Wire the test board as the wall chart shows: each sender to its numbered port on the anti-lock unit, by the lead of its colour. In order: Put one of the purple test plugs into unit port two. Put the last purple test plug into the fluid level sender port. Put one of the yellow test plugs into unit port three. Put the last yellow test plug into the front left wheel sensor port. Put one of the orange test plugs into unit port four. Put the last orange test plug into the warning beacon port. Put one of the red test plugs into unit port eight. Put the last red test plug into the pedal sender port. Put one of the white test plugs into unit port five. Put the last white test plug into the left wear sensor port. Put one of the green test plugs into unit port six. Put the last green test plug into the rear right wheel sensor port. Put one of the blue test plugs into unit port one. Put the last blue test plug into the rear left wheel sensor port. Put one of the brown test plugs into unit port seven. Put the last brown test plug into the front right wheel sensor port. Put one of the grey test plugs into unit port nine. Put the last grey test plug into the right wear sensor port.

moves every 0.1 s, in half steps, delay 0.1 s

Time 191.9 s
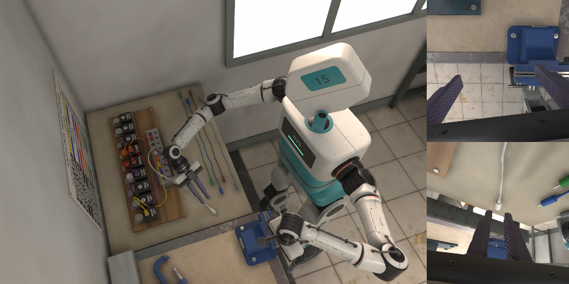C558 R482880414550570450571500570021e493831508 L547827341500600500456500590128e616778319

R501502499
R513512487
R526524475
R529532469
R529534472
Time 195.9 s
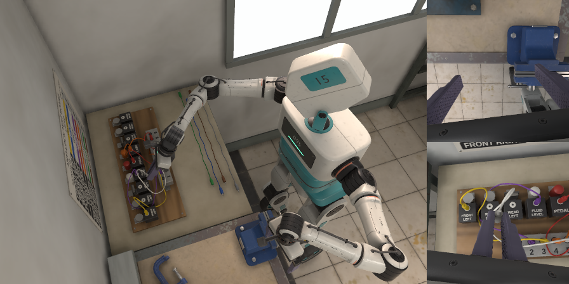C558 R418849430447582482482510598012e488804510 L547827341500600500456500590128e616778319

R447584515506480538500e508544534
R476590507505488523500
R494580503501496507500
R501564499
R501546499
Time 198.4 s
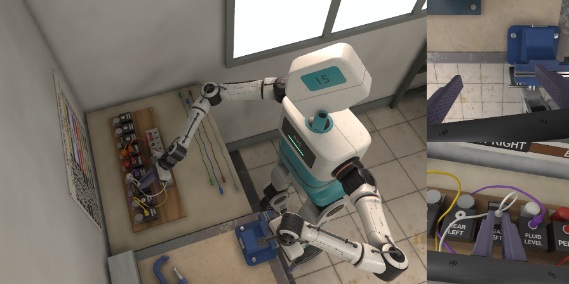C558 R407879433431570478470500595012e490818512 L547827341500600500455500590128e616778319

hold
hold
R500498500
hold
hold
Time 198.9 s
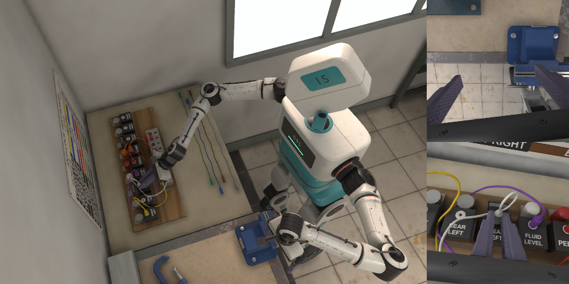C558 R407879433432570479470500595012e490818512 L547827341500600500456500590128e616778319

hold
R501498501500500500510
R501498501500500500509
hold
hold
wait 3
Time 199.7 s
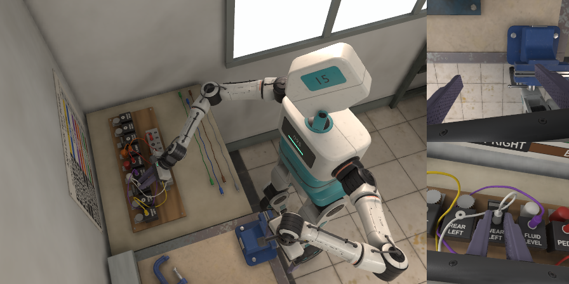C558 R408879433432570478470500595021e490818512 L547827341500600500456500590128e616778319

R507480502
R518454505
R528428509496506493500
R537414512490514484500
R548416515486522474500
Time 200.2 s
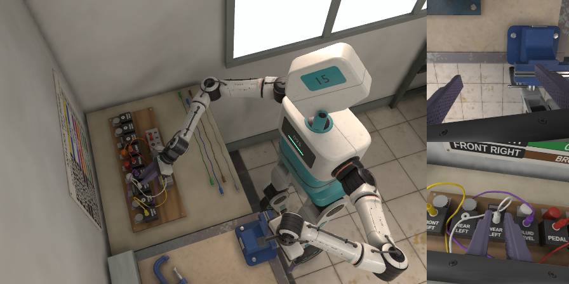C558 R413864435434572479475505597021e490812517 L547827341500600500456500590128e616778319

R561430519482528464500e497456511
R572454522478532457500
R579480524478534454500
R580500525478534454500
R579512524477534453500
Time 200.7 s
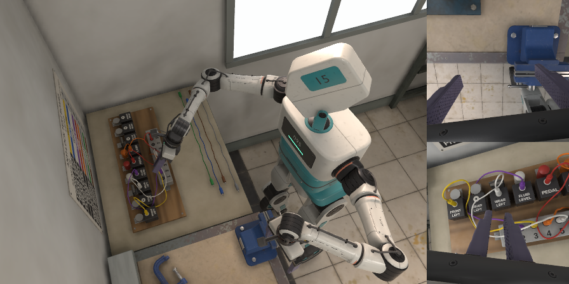C558 R433854441459589479509527596021e490806523 L547827341500600500456500590128e616778319

R579518524477534453500
R579520524477536453500
R576518524475536454500e519510546
R576518524477534456500e525506554
R576518524478534454500
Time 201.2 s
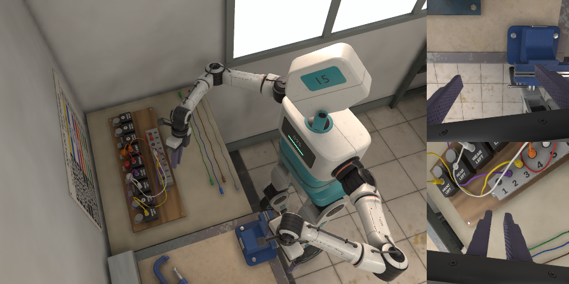C558 R454858448489594467552534578021e496809535 L547827341500600500456500590128e616778319

R576518524477534453500
R579518524475534454500
R580520525477534456500
R579530521477532456500
R575542514478532457500
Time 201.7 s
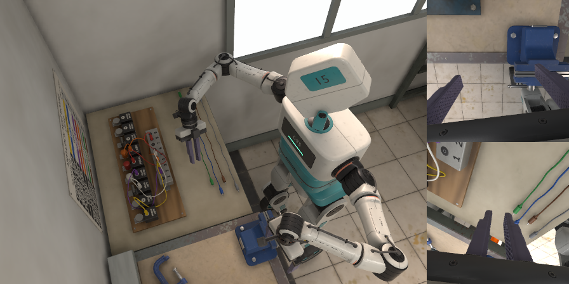C558 R475864454512584447585519549021e508812553 L547827341500600500456500590128e616778319

R558554505481528463500
R538562496484524469500
R520558489486516477500
R509550486492510486500
R504532490
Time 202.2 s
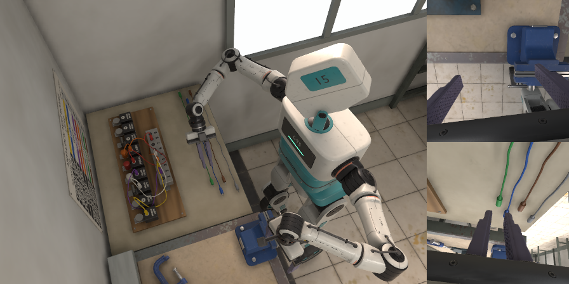C558 R485879453521571432595501530021e514815558 L547827341500600500456500590128e616778319

hold
hold
R500500500500500500500
hold
R503508486
R509520469
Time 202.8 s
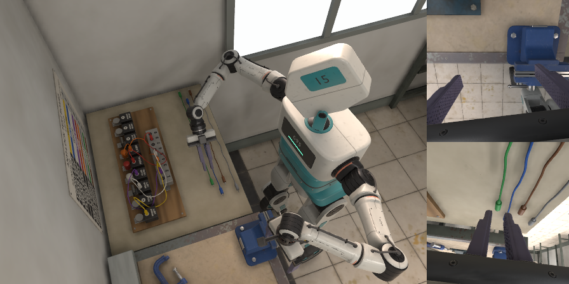C558 R485881451521571432596500530021e513816557 L547827341500600500456500590128e616778319

R513530459
R512534461
R508532470
R506528483
R503524492500500500500
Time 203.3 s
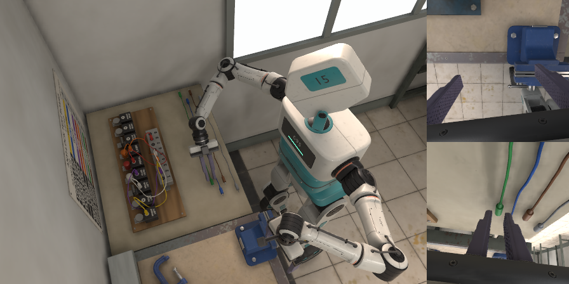C558 R488889442521571432596500530021e509822551 L547827341500600500456500590128e616778319

R500520497e494502491
R500512500
R500502500500500500500
hold
hold
R500500500500500500479
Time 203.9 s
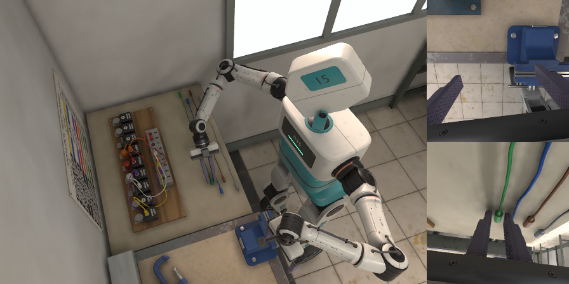C558 R488892442521571432595500530021e509823550 L547827341500600500456500590128e616778319

hold
hold
hold
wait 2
R499490501
R497466506501498501500
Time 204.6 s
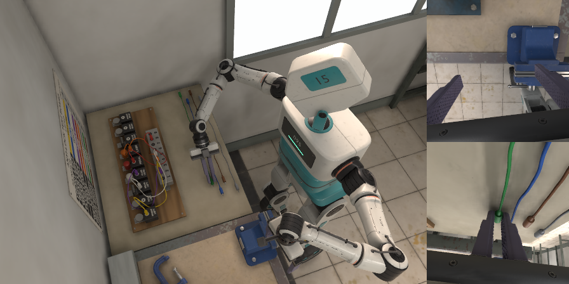C558 R488892442521571432595500530013e509822551 L547827341500600500456500590128e616778319

R496438510504494507500
R498418513510484519500
R493408515517476529500
R480406522521470536500
R464416529521468539500
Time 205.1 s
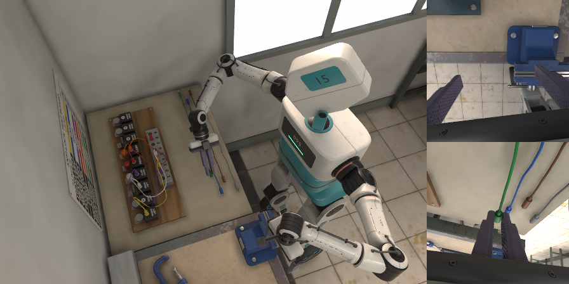C558 R486872446517580442589512543013e507814552 L547827341500600500456500590128e616778319

R449434536522468540500
R436452540522466543500
R427468543522466543500
R424478543523466544500
R424480543523466544500
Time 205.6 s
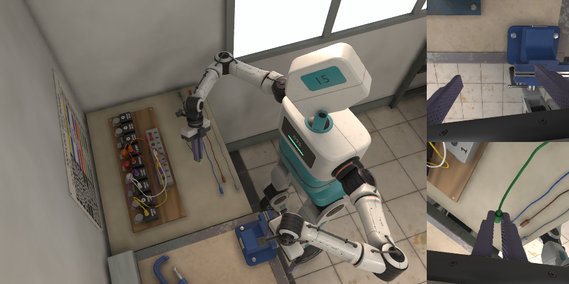C558 R470857456498592462562531572013e503808548 L547827341500600500456500590128e616778319

R426482544523466544500e499480501
R426482544523468544500e503482506
R426482544523468544500
R424482546523466544500
R423482547522466543500
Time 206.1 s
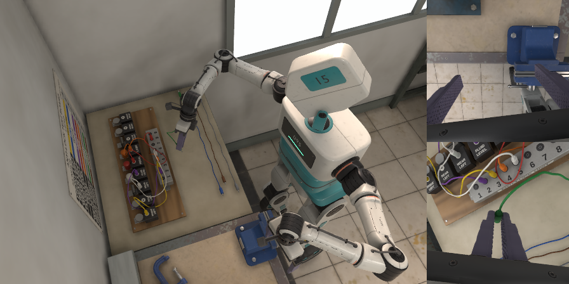C558 R449852468468592477521530593013e504805550 L547827341500600500456500590128e616778319

R421480548522468543500
R420488550522468543500
R419504548522468543500
R427530543519470540500
R451570528516474534500
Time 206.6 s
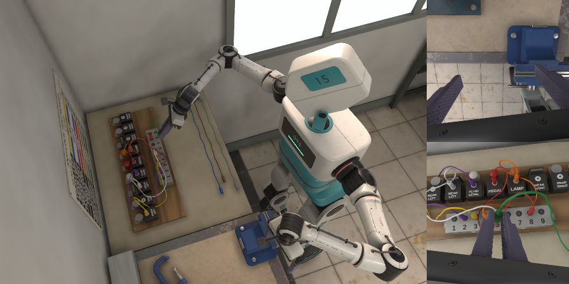C558 R427851481440578480482510598013e511806557 L547827341500600500456500590128e616778319

R476592512512482524500
R493588501505492511500
R497570494500498503500
R495548486
R492528483500500500500
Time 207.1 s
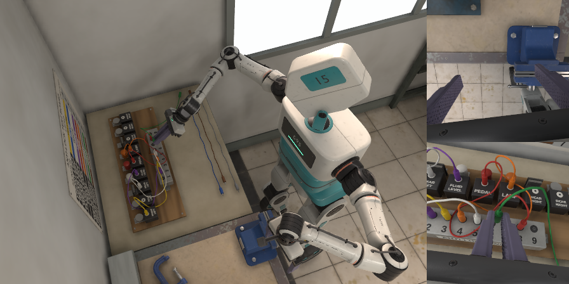C558 R422871483432570479470500595013e511811557 L547827341500600500456500590128e616778319

R496512490
hold
hold
hold
R500504500
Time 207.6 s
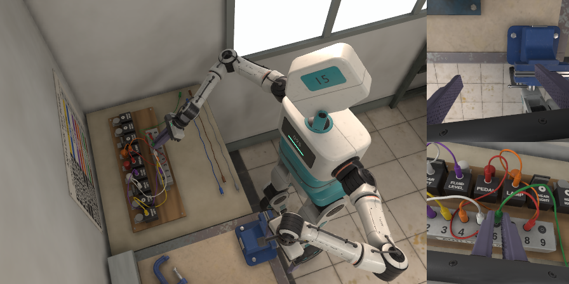C558 R421874482432570479470500595013e510812556 L547827341500600500456500590128e616778319

R500508500
R500512500
R499514501
R499516501e496498496
R500520500
